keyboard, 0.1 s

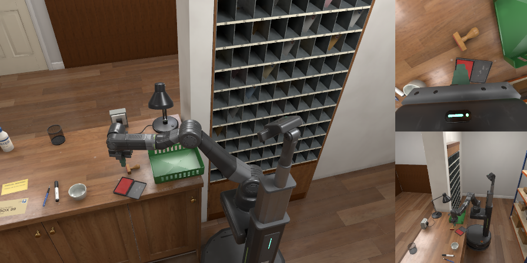R -388 1275 1184, 0 100 0, 100 0 -8, 0. Camera 1385, 0 66 75, 100 0 0

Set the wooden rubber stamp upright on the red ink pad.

> d4 f2 w5 e5 z16
